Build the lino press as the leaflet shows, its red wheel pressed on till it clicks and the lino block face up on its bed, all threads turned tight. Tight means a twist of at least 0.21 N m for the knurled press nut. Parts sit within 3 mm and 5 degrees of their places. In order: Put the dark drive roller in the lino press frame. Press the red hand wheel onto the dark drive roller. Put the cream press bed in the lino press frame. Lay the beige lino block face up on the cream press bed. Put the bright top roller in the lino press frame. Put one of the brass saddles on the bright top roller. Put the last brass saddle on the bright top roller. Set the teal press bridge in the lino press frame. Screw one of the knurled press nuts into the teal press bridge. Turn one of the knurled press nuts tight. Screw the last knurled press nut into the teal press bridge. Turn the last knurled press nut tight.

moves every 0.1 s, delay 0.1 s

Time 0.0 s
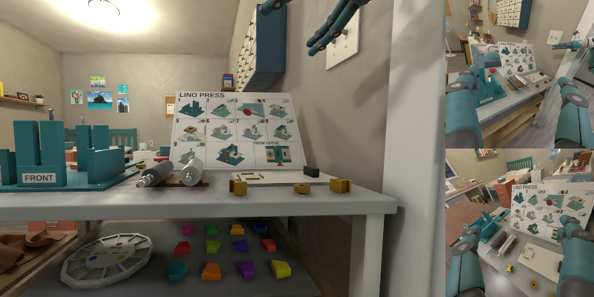C504 R538448348440529574580516558126t500425646i512574647m488574647e630478295 L420454288557507582582491444126t500575645i512426647m488426647e378515205 E477504

hold
R500501500 L500501500
Re501499498 Le503500498
R500501500e502497496 L500501500e506499496
R500501500e502496494 Le509499495
Re502496493 Le511498494
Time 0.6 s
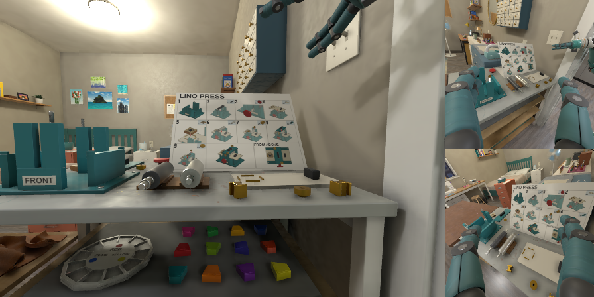C504 R538450347440529574580515559126t500425646i512574647m488574647e630479294 L420456288557507582582491444126t500575645i512426647m488426647e380516204 E477504

Re502495492 Le512497493
Re502494492 Le512497493
R500500500e502495493 Le511496494
Re502495494 L500500500e509496495
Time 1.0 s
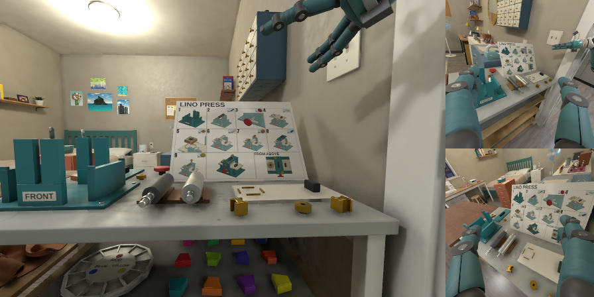C504 R538457347440529575580515558126t500425646i512574647m488574647e632485290 L420464287557507582582491444126t500575645i512426647m488426647e385523200 E477504

R500499500e501496495 L500499500e506496497
Le503498498
hold
hold
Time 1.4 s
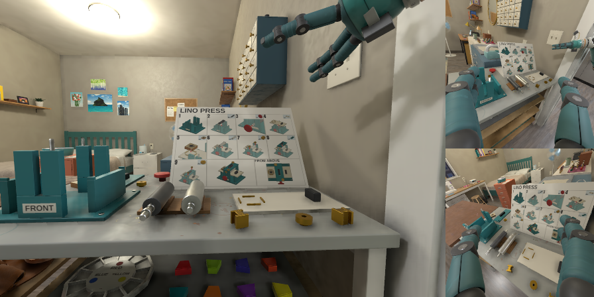C504 R538462346440529575580516558126t500425646i512574647m488574647e632488287 L421468287557507582582491444126t500575645i512426647m488426647e388526198 E477504

hold
L500499500
R500498499 L500500500
R500494499e497500503 Le504499498
R500490499e496498504 L499501500e507498496
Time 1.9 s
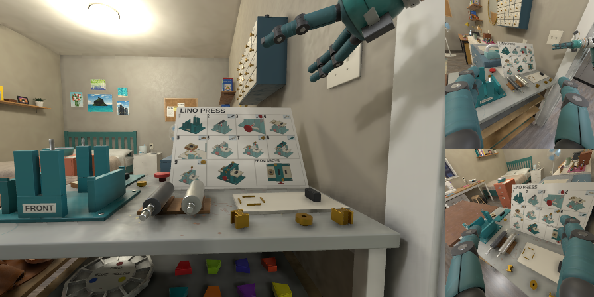C504 R538461346440529575580516558126t500425646i512574647m488574647e632488287 L421468287557508582582491444126t500575645i512426647m488426647e388526198 E477504

R500487500501500500500e497494502 L499501501e510496494
R500485500e498490500 Le513496493
R501481499e498486500 L500501500e515494492
R501481499e499483499 Le517493490
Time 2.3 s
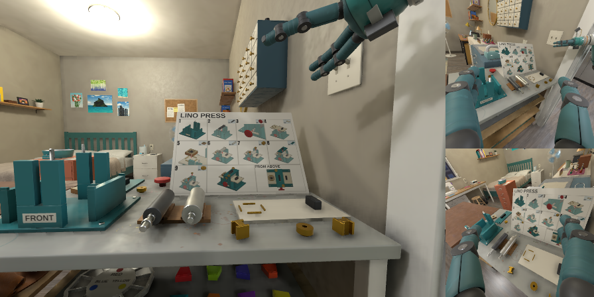C504 R538461345440528575580515559126t500425646i512574647m488574647e631491288 L421474286557507582582491444126t500575645i512426647m488426647e392530195 E477504

R500479499500500500500e499481498 Le518491490
R500478499e500479496 Le519489490
R500479500e500479495 Le518488490
R500481500500500500500e500480495 Le517487491
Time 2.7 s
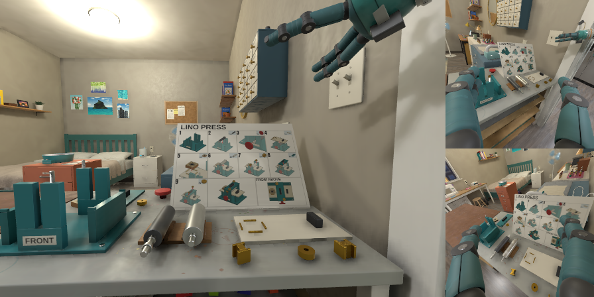C504 R539463343440527575580515559126t500425646i512574647m488574647e631493286 L421485285557507582582491444126t500575645i512426647m488426647e401537190 E477504

R500483500e500481495 L499501500e516488492
R500486500e501483495 L499500500e514489494
R500489501e501485495 L500500500e511490495
R500493501e500488497 L500499500e507492496
